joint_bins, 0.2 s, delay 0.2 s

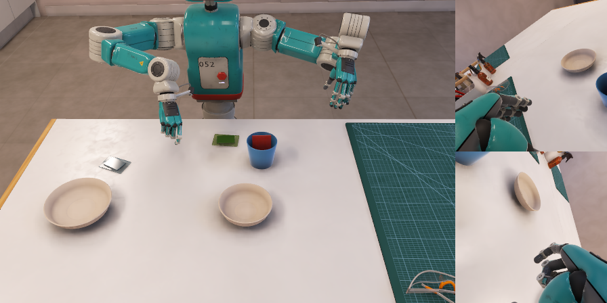R joints 117 37 -104 103 69 -63 45, 430 -76 887, 8 -18 -98, 91 42 0, 31, tips 10 3 72, 10 59 73, 4 29 49, -6 27 43, -14 25 39. L joints 69 66 -14 90 80 -96 24, 380 301 977, 3 -34 -94, -100 -9 0, 63, tips 10 8 81, 14 -69 82, 3 -70 83, -8 -70 80, -19 -69 68. Torso joints 237. Camera 1207 111 1501, -76 -5 -65, -4 100 -3

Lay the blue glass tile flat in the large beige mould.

121 153 131 128 126 130 149 128 128 128 128 128 128 128 128 128 128 128 128 128 128 128 128 128 128 128 128 128 128 128 255 128 128 128 128 128 128 128 128 128 128 128 128 128 128 128 128
